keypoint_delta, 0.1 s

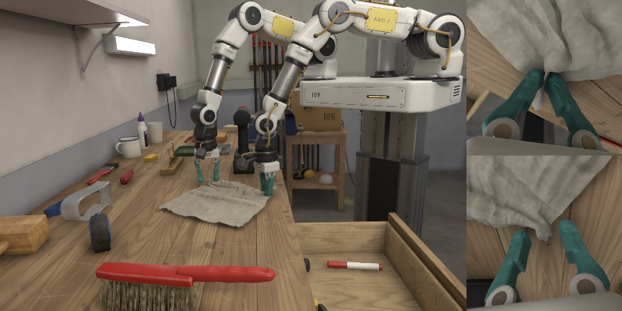R -94 327 998, 0 100 0, -99 0 -17, 32. L 78 343 895, 0 100 0, -36 1 93, 3. Camera 1238, -1 25 97, 100 5 0

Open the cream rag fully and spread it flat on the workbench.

R501485500 L501498500490500525509500475
